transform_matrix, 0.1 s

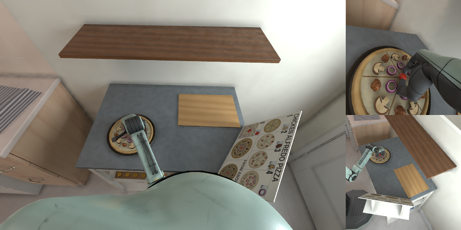R 384 433 14, 0 0 -100, 59 81 0, 10, tips 22 35 129, 24 75 131, 8 53 80, -13 50 72. Base. Head 26 54. Camera 96 32 772, 53 26 -81, 44 -90 0
matrix: -0.806 0.591 -0.002 0.384 0.591 0.806 0.001 0.433 0.002 0.000 -1.000 0.014; gripper: 0.010; thumb: 0.022 0.035 0.129; index: 0.024 0.075 0.131; middle: 0.008 0.053 0.080; ring: -0.013 0.050 0.072
base: 0.000 0.000 0.000
head: 0.455 0.937

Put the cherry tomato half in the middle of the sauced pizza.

matrix: -0.806 0.592 -0.002 0.384 0.592 0.806 0.001 0.433 0.002 0.000 -1.000 0.014; gripper: 0.013; thumb: 0.022 0.034 0.129; index: 0.024 0.078 0.131; middle: 0.008 0.053 0.081; ring: -0.013 0.050 0.073
